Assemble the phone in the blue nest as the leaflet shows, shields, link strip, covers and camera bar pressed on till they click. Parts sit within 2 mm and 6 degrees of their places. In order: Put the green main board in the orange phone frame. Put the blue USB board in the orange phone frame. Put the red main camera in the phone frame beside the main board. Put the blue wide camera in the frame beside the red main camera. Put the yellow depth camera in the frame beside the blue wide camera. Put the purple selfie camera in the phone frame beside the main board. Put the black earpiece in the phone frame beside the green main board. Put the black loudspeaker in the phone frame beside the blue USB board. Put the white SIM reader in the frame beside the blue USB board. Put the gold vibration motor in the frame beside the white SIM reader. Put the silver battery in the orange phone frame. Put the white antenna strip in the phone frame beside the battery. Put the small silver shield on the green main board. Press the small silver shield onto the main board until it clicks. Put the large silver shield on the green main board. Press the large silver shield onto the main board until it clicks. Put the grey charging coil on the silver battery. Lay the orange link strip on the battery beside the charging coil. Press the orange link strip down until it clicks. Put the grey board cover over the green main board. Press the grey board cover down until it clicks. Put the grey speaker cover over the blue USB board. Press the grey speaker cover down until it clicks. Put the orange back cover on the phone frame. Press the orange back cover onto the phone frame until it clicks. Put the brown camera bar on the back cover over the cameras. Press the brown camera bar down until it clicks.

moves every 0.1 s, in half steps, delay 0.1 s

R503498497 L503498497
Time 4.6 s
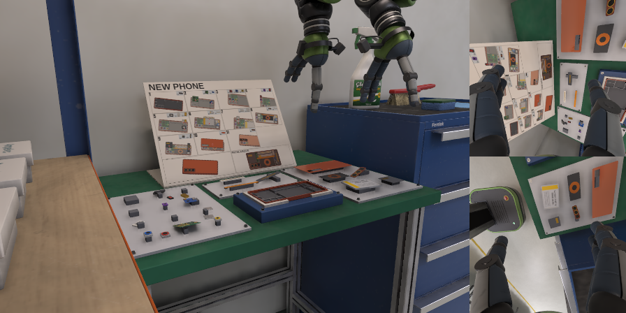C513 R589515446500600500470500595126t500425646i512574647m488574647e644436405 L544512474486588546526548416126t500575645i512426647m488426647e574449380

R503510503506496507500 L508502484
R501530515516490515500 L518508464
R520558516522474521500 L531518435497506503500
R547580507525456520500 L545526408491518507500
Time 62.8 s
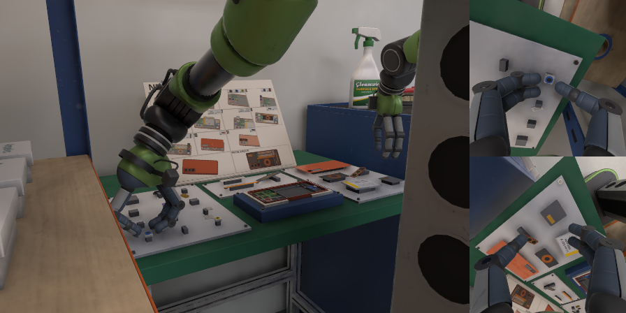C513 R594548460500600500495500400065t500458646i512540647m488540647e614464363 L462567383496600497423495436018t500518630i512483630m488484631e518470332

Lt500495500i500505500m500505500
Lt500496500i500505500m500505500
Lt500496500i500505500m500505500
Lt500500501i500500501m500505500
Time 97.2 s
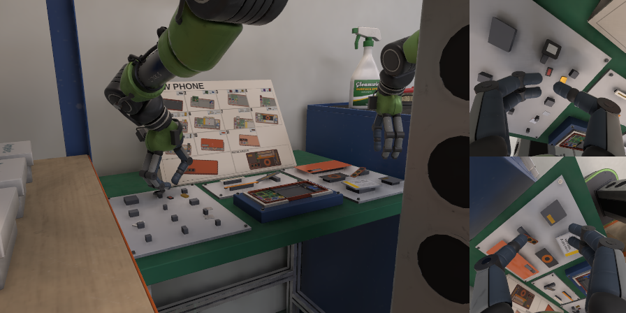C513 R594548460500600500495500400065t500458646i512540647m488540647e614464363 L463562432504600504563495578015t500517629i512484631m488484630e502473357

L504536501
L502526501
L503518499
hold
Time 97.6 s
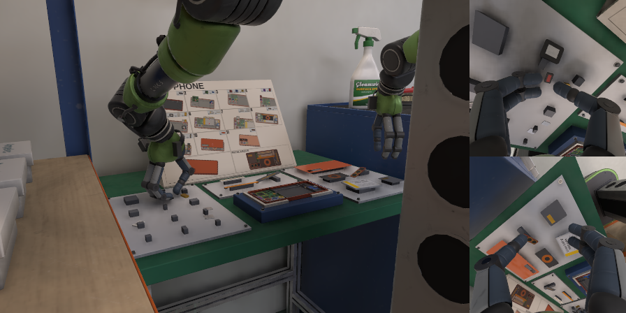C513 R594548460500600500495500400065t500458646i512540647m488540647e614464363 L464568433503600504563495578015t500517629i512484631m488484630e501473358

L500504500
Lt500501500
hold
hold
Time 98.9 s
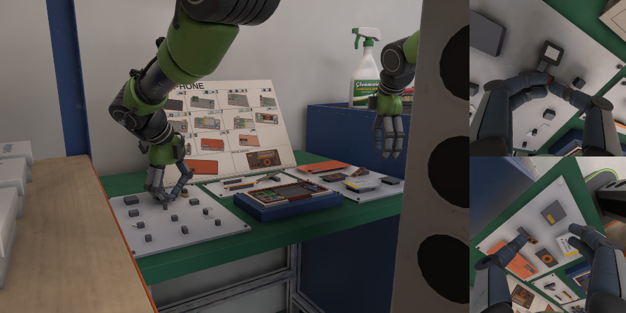C513 R594548460500600500495500400065t500458646i512540647m488540647e614464363 L464569433502600504563495578000t500510630i512492631m488493631e500473359

Lt500497498i500505498m500500499
L501500496
L501494496
L501488496
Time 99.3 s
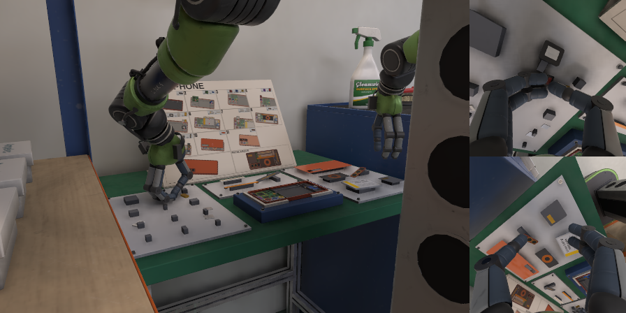C513 R594548460500600500495500400065t500458646i512540647m488540647e614464363 L464569433502600504563495578000t500509629i512491631m488494630e500473359

L501480498
L501472498
L501468498
L501468498
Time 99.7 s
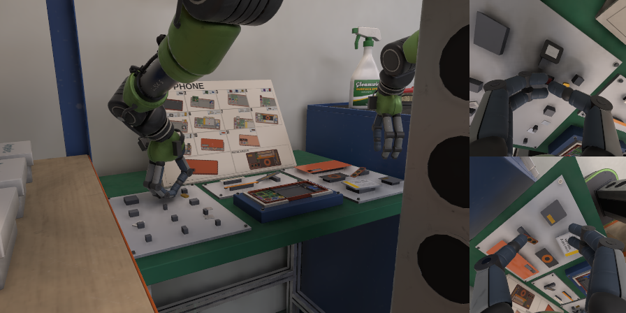C513 R594548460500600500495500400065t500458646i512540647m488540647e614464363 L464567433502600504563495578000t500509629i512491632m488494629e501473358

L501474498
L501482498
L501488498
hold
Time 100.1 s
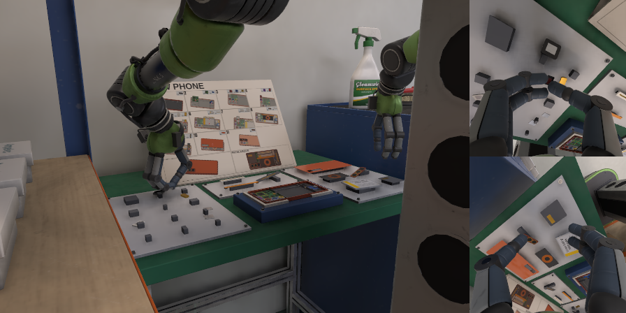C513 R594548460500600500495500400065t500458646i512540647m488540647e614464363 L464562432502600504563495578000t500509629i512491632m488494629e503473356

hold
hold
hold
L517486496
L535474492500502500500
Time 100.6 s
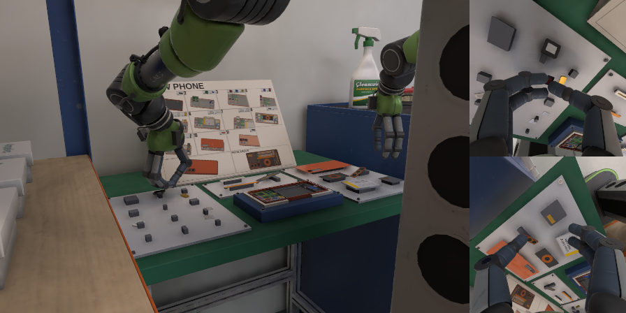C513 R594548460500600500495500400065t500458646i512540647m488540647e614464363 L464562432503600504563495578000t500509629i512491632m488494629e503473356

L566468484
L590468476501504498500
L614476470501506498500
L628484467501508498500
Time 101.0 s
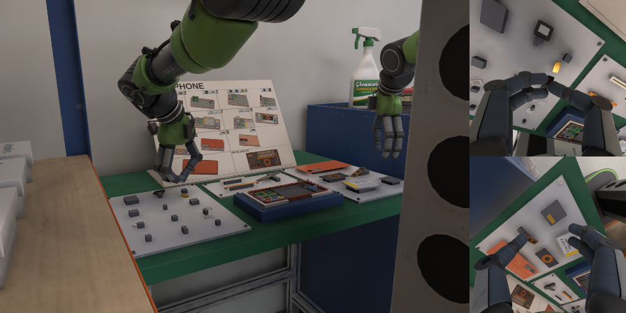C513 R594548460500600500495500400065t500458646i512540647m488540647e614464363 L472557430503600504564495577000t500509629i512491632m488494629e508473349

L634494467501508498500
L635500465501508498500
L623504467501506498500
L607508472501506498500
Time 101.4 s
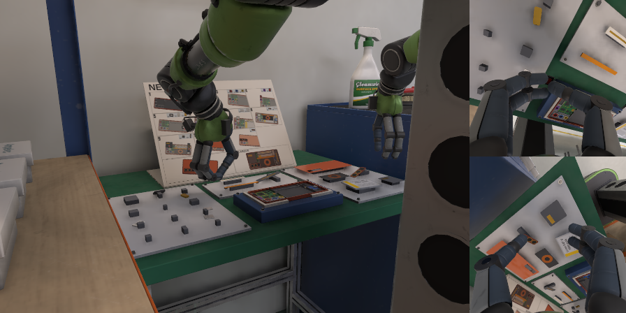C513 R594548460500600500495500400065t500458646i512540647m488540647e614464363 L493556425503600504567495574000t500509629i512491632m488494629e513472336

L583512478
L562516483
L538516491
L520516497
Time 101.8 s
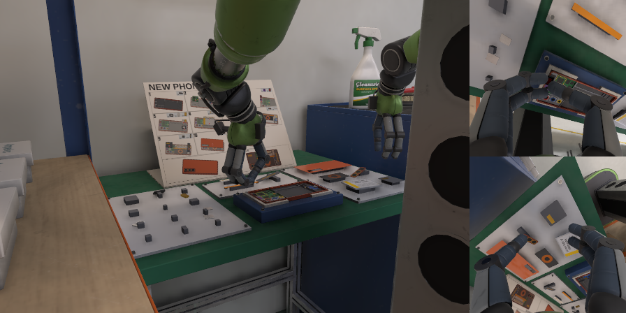C513 R594548460500600500495500400065t500458646i512540647m488540647e614464363 L509557421503600504569495573000t500509629i512491632m488494629e511470328

L507514498
L503510499
hold
L500502500
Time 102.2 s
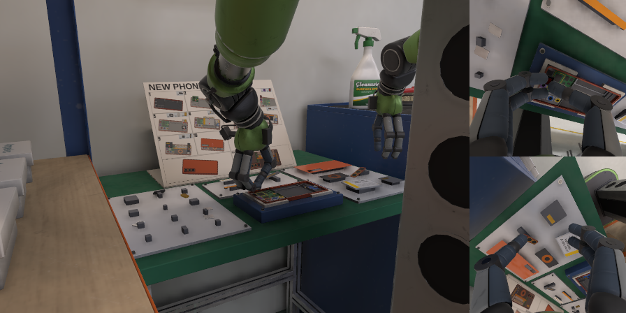C513 R594548460500600500495500400065t500458646i512540647m488540647e614464363 L511560421504600504569495572000t500509629i512491632m488494629e510470328

hold
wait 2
L500506500500498500500
L499510502
L499514502
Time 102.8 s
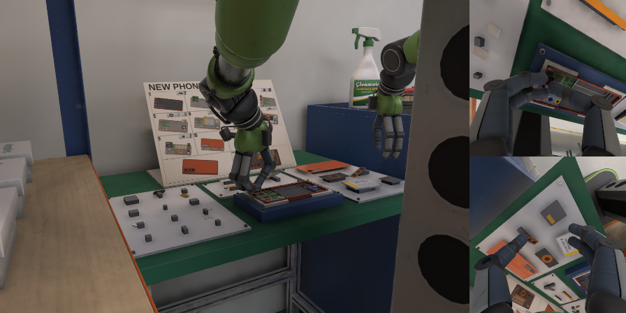C513 R594548460500600500495500400065t500458646i512540647m488540647e614464363 L511560421504600504569494573000t500509629i512491632m488494629e510470328

L499512502
L500508500
L500506500
hold
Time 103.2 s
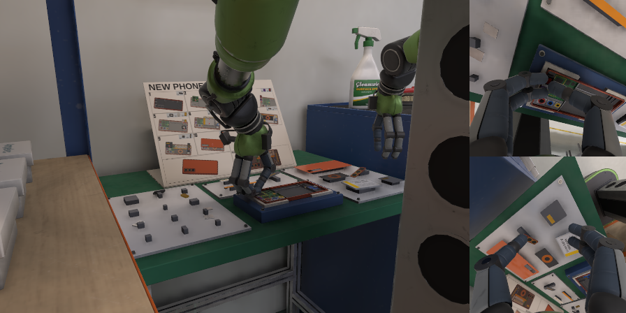C513 R594548460500600500495500400065t500458646i512540647m488540647e614464363 L511562421504600504568494573000t500509629i512491632m488494629e510470329

hold
hold
Lt500499499i500503498
Lt500500499i500500501
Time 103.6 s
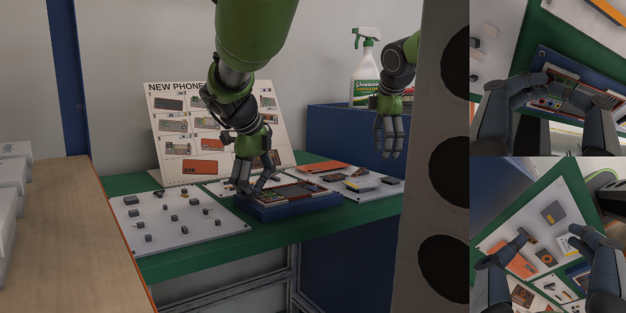C513 R594548460500600500495500400065t500458646i512540647m488540647e614464363 L511563421504600504568494573000t500509629i512491632m488494629e510470329

Lt500502500i500498500m500498500
Lt500503500i500496500m500497500
Lt500504500i500495500m500495500
Lt500508500i500491500m500491500
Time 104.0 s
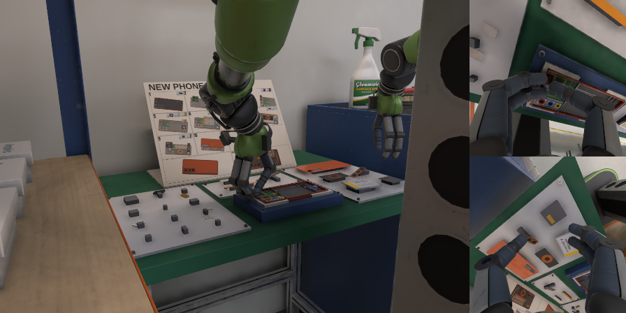C513 R594548460500600500495500400065t500458646i512540647m488540647e614464363 L511563421504600504568494573002t500511629i512491631m488493629e510470329

Lt500508500i500488500m500490501
Lm500492501
Li500496500m500495501
Li500501500
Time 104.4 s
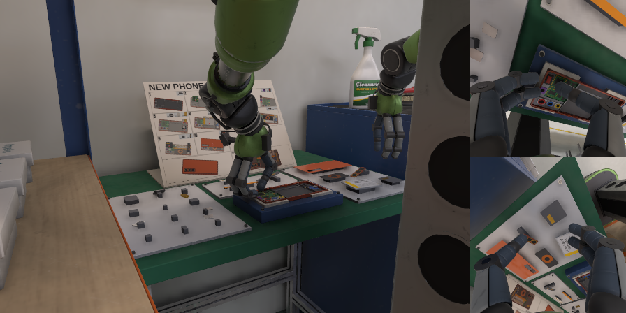C513 R594548460500600500495500400065t500458646i512540647m488540647e614464363 L511563421504600504568494573021t500519629i512479631m488483630e510470330

L501498498t500501500
L501494498
L501488498
L500480500
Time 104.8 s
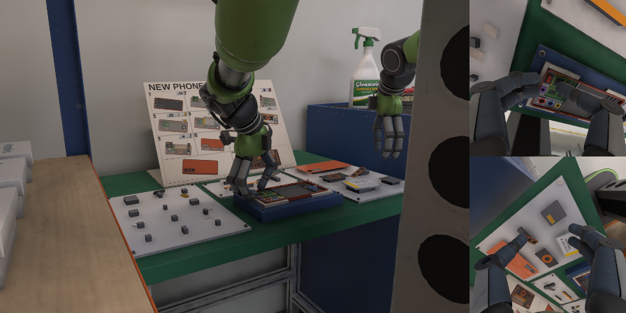C513 R594548460500600500495500400065t500458646i512540647m488540647e614464363 L511562421504600504568494573022t500520629i512481631m488481630e510470329

L500474500
L500472500
L501476498
L501484498
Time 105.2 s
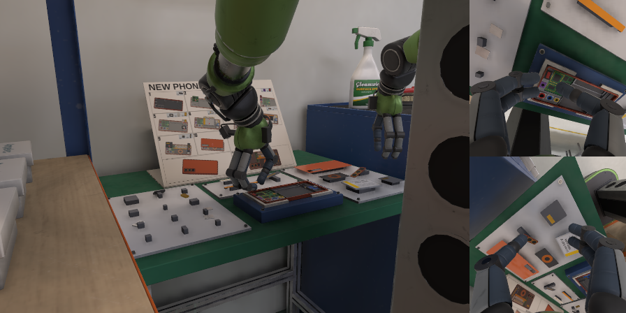C513 R594548460500600500495500400065t500458646i512540647m488540647e614464363 L511558421504600504568494573022t500520629i512481631m488481630e510470328

L501492498
L500496500
hold
hold
hold
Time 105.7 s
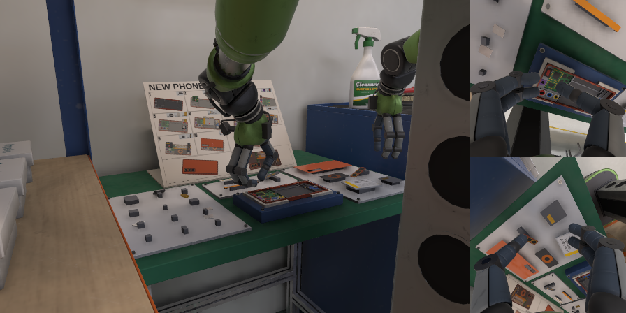C513 R594548460500600500495500400065t500458646i512540647m488540647e614464363 L511557421504600504568494573022t500520629i512481631m488481630e510470327

L500506496493500508500
L498512493484500515500
L496514492480500520500
L498512495480500518500
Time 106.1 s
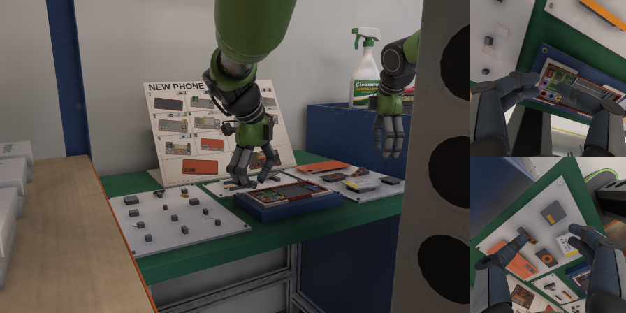C513 R594548460500600500495500400065t500458646i512540647m488540647e614464363 L511558420499600499568501573022t500520629i512481631m488481630e509470328

L498514495483500517500
L496516492484500515500
L496518494489500511500
L497518497
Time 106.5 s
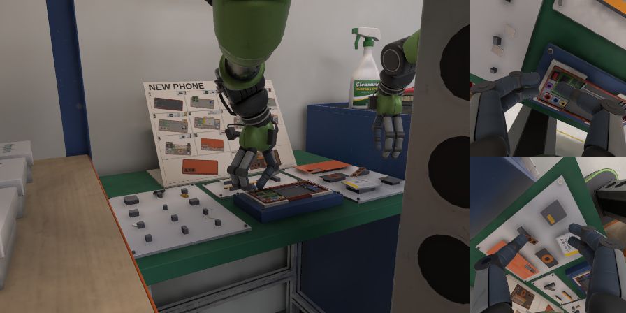C513 R594548460500600500495500400065t500458646i512540647m488540647e614464363 L510561419489599489567515572022t500520629i512481631m488481630e507471332

L499514497
L501510498
hold
L499502497
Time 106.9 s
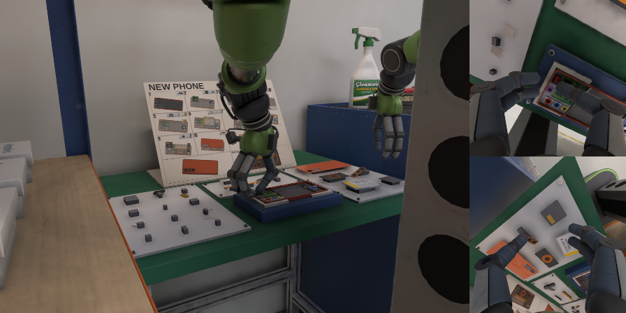C513 R594548460500600500495500400065t500458646i512540647m488540647e614464363 L509563419488598487567517572022t500520629i512481631m488481630e506471333

L497500497
L495500496
L495500496
L495500496
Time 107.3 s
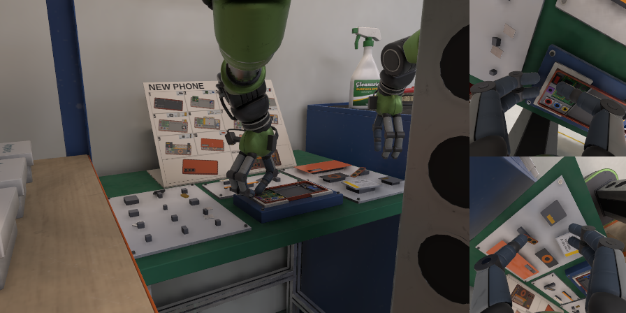C513 R594548460500600500495500400065t500458646i512540647m488540647e614464363 L509563418488599488567517572023t500521629i512481631m488481630e506471333

Lt500499500
hold
L496496499t500498500
L498492499
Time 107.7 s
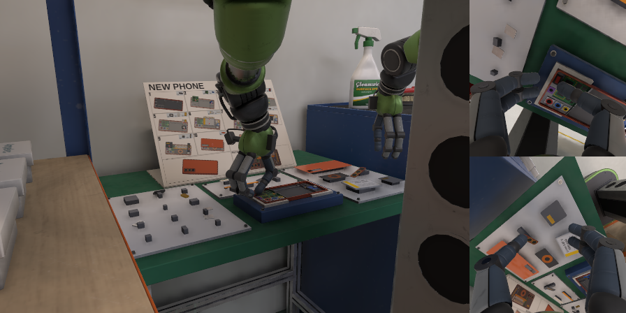C513 R595548460500600500495500400065t500458646i512540647m488540647e614464363 L509563418488599488567517572024t500522630i512481631m488481630e506471333

L506482507
L516474515
L521472518
L521476518
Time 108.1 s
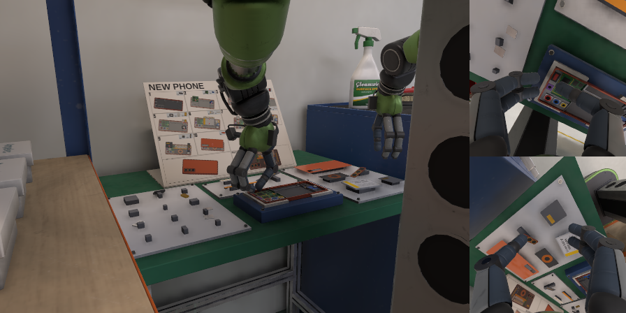C513 R594548460500600500495500400065t500458646i512540647m488540647e614464363 L510560419488599488567517572022t500520630i512481631m488481630e506471333

L515484512t500501500
L508490507
hold
hold
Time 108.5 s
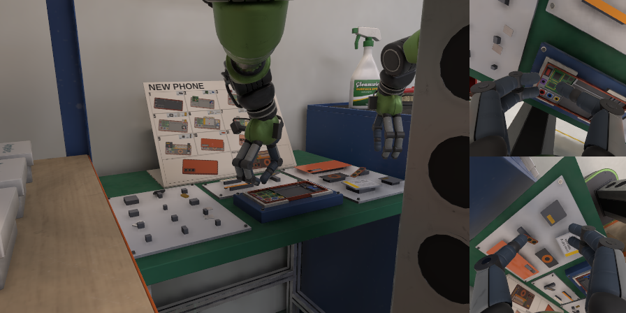C513 R594548460500600500495500400065t500458646i512540647m488540647e614464363 L512557421488598488567517572022t500520630i512481631m488481630e505472334

hold
L476498508t500502500i500497500m500497500
L449496517499500497500
L412496529498506493500t500502500m500497500
L383498537497512484500
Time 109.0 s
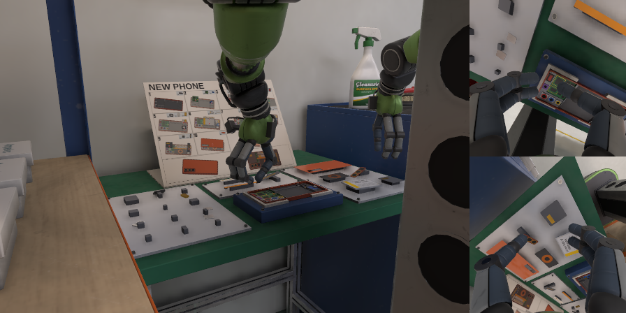C513 R594548460500600500495500400065t500458646i512540647m488540647e614464363 L508557423489599487567517572026t500522630i512479631m488479630e506472335

L357498545496520475500
L342498550497526467500
L333498553499530463500
L333498553499530463500
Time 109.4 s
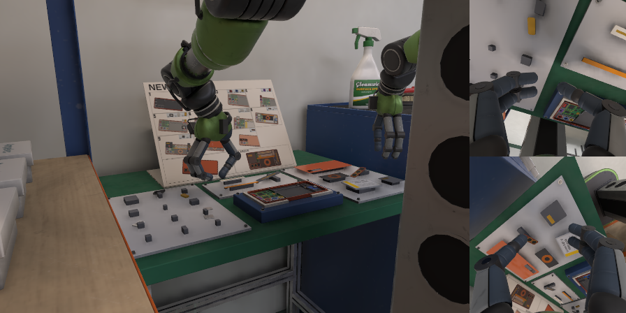C513 R595548460500600500495500400065t500458646i512540647m488540647e614464363 L485557431502599486577508564028t500523630i512478631m488478630e507473350

L345498549500522472500
L365498541501514481500
L394500531
L424500521499504497500
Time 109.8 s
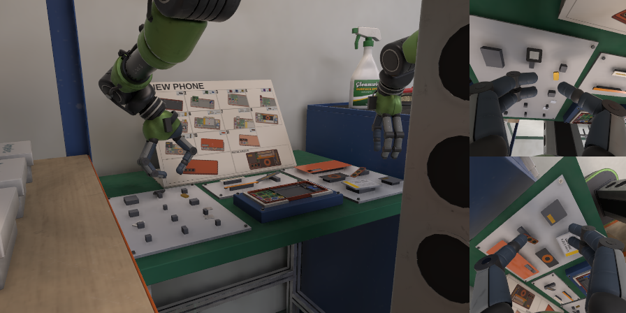C513 R594548460500600500495500400065t500458646i512540647m488540647e614464363 L461557439516598485584494554028t500523630i512478631m488478630e489469374

L455506511
L482510504
L496510500
L501508498
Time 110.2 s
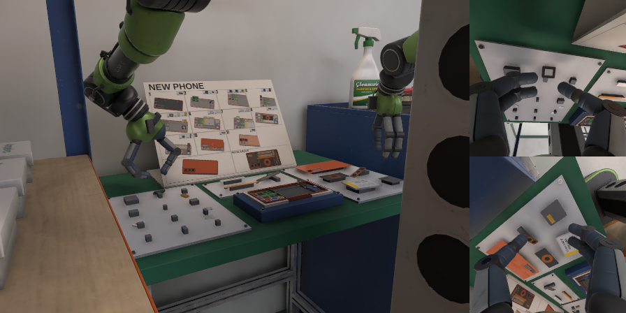C513 R594548460500600500495500400065t500458646i512540647m488540647e614464363 L453559441516597485585494553028t500523630i512478631m488478630e479464383

hold
hold
hold
hold
L507518492509500505500
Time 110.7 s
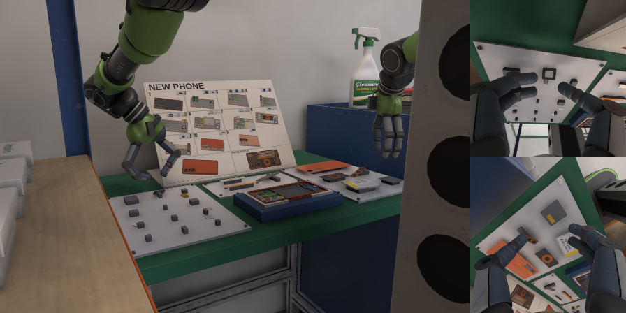C513 R594548460500600500495500400065t500458646i512540647m488540647e614464363 L453560441516597484585495553028t500523630i512478631m488478630e479464383

L514536486514500507500
L515542484514500507500
L511536489
L506524496
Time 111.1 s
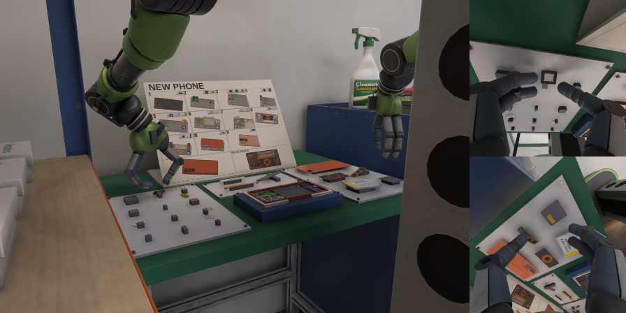C513 R594548460500600500495500400065t500458646i512540647m488540647e614464363 L455565439513599490585494552028t500523630i512478631m488478630e481466380

L503516499
L502510501
hold
hold
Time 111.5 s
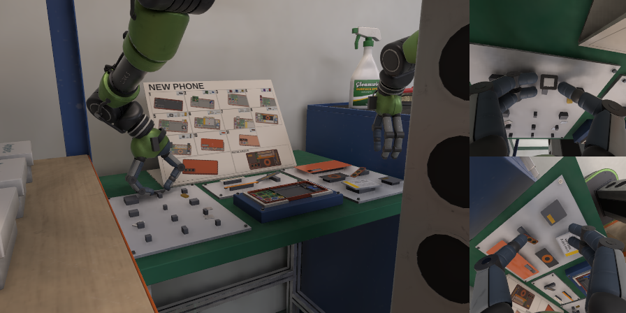C513 R594548460500600500495500400065t500458646i512540647m488540647e614464363 L455568439512599491585494552028t500523630i512478631m488478630e481465381

hold
hold
hold
hold
Lt500495500i500505500m500505500
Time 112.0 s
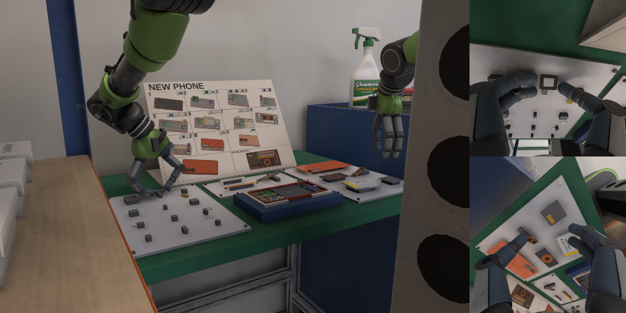C513 R594548460500600500495500400065t500458646i512540647m488540647e614464363 L455568439512599492585494552028t500523630i512478631m488478630e481465381

hold
Lt500495500i500505500m500505500
Lt500495500i500506500m500505500
Lt500495500i500505500m500505500
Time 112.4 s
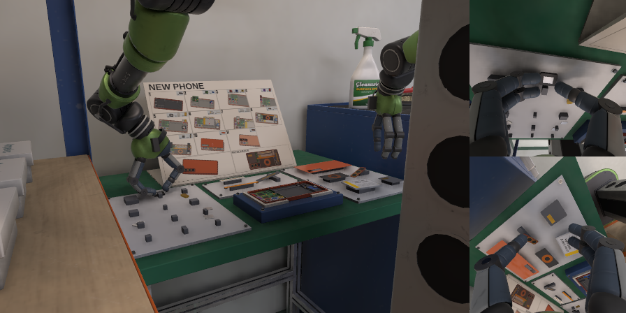C513 R594548460500600500495500400065t500458646i512540647m488540647e614464363 L455568439512599491585494552018t500518630i512483631m488483630e481465381

Lt500495500i500506500m500505500
Lt500495500i500506500m500505500
Lt500495500i500506500m500505500
Lt500495500i500506500m500500499
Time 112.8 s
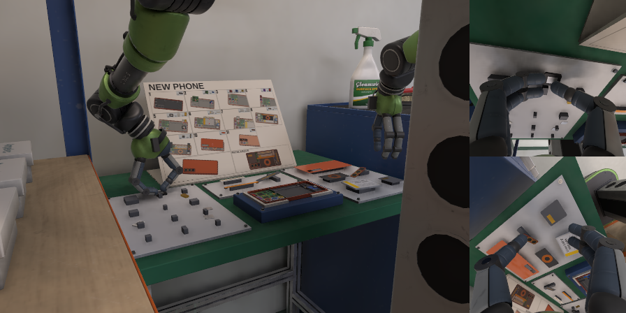C513 R594548460500600500495500400065t500458646i512540647m488540647e614464363 L455568439512599491585494552006t500512630i512489631m488487631e481465381

Lt500495500i500506500m500499500
L503496499t500499499i500501499m500502499
L503492499t500499498i500500498m500503499
L501486498
